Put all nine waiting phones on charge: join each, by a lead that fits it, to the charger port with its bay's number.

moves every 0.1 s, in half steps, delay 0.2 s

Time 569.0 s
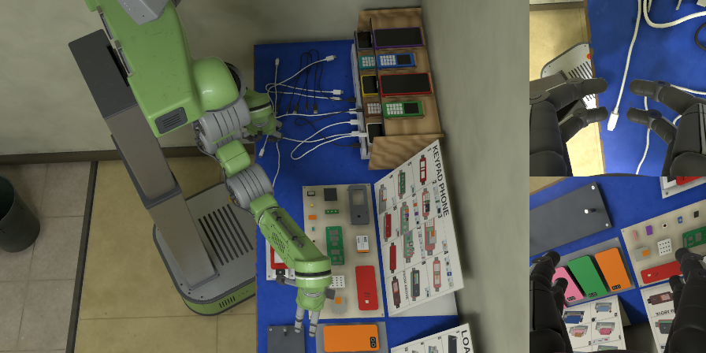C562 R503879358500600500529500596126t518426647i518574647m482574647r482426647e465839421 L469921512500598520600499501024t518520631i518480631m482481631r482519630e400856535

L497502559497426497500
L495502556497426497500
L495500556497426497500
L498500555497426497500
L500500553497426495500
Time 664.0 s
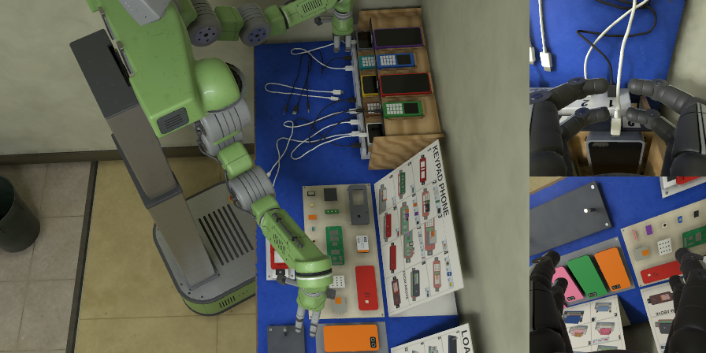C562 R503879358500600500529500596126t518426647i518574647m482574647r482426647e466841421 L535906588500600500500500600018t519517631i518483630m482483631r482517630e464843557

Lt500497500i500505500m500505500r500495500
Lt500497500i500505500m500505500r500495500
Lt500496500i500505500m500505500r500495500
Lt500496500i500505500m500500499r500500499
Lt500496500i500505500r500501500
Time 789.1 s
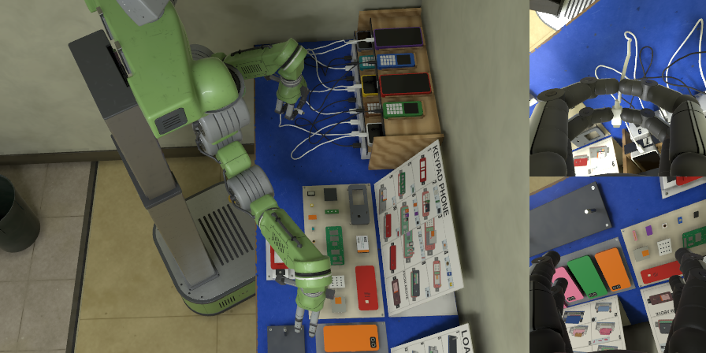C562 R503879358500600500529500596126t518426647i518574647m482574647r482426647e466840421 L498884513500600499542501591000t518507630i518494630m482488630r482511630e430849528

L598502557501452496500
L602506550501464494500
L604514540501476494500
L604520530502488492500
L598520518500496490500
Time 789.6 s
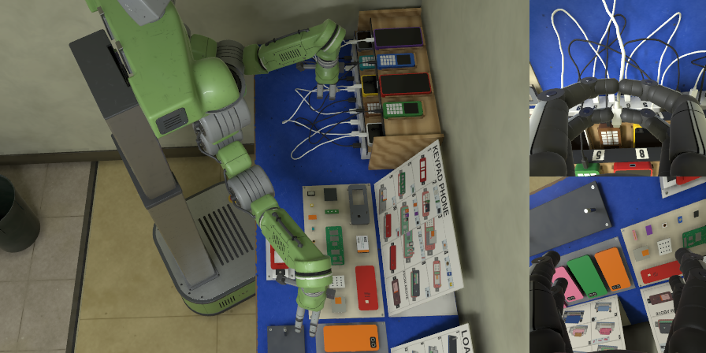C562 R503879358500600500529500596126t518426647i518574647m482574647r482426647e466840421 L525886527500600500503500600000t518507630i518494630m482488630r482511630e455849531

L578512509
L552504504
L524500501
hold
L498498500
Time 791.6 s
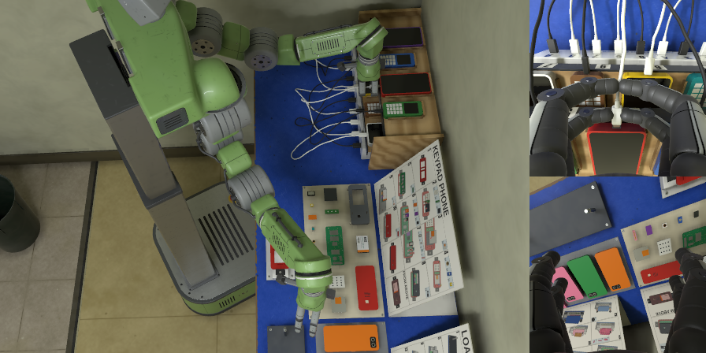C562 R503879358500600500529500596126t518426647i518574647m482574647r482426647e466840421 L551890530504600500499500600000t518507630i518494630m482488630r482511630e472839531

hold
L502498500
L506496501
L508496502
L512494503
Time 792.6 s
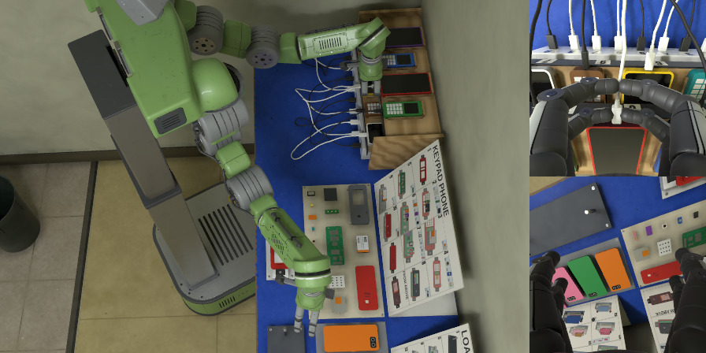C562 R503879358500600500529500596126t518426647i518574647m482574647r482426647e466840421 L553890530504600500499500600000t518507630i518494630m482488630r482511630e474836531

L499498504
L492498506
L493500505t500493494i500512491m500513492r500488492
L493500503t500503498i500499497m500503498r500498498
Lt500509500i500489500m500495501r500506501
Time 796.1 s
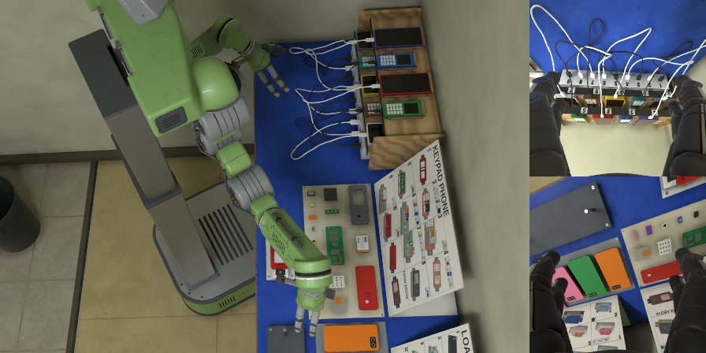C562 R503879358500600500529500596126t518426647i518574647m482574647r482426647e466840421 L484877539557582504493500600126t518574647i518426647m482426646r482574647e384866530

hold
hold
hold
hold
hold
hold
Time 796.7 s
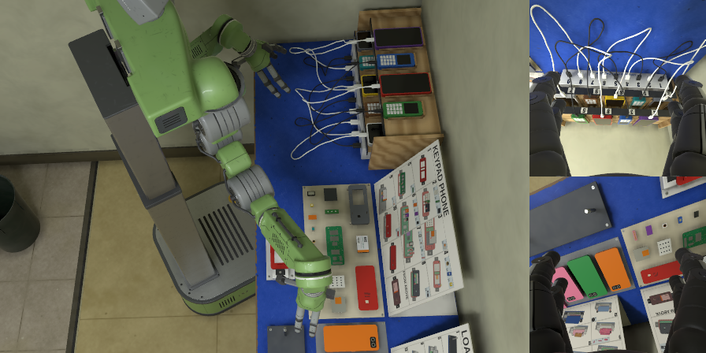C562 R503879358500600500529500596126t518426647i518574647m482574647r482426647e466840421 L485877539556582504493500600126t518574647i518426647m482426646r482574647e385866530

hold
hold
hold
hold
hold
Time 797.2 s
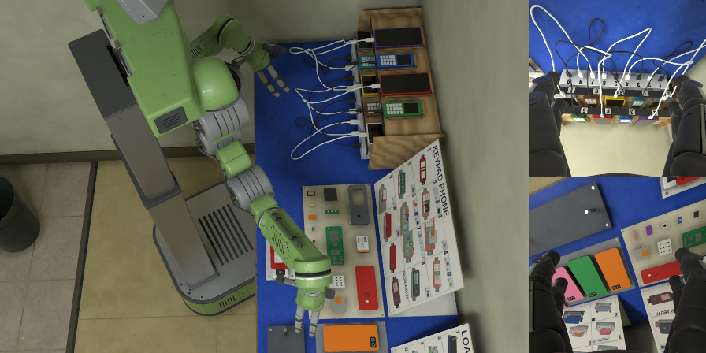C562 R503879358500600500529500596126t518426647i518574647m482574647r482426647e466840421 L485877539556582504493500600126t518574647i518426647m482426646r482574647e385866530

done
